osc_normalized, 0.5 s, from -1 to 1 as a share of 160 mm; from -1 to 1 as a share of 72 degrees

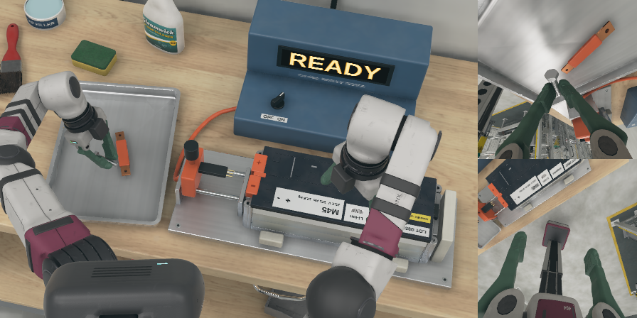R 476 96 403, 0 0 -100, 0 -100 0, 100. L 257 592 66, 20 -29 -93, 85 53 1, 8. Camera -17 -307 1440, 31 46 -83, 84 -54 2

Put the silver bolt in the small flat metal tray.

[-0.002, 0.002, 0.000, 0.000, 0.000, 0.000, -1.00, -0.161, 0.014, -0.326, 0.000, 0.015, 0.072, 0.99]
